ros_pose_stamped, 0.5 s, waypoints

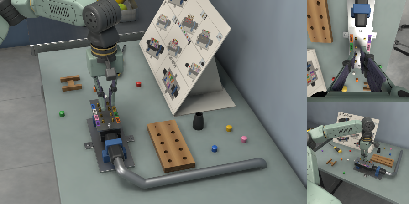R 662 -31 114, 0 0 -100, -100 -4 0, 13. Camera 521 -1103 905, 19 78 -60, 97 -24 0
pose: {position: {x: 0.6616, y: -0.0307, z: 0.1137}, orientation: {x: -0.721, y: 0.693, z: 0.002, w: 0.000}}
gripper: {position: 0.0126}

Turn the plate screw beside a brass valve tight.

pose: {position: {x: 0.6618, y: -0.0628, z: 0.1134}, orientation: {x: -0.924, y: 0.382, z: -0.001, w: 0.002}}
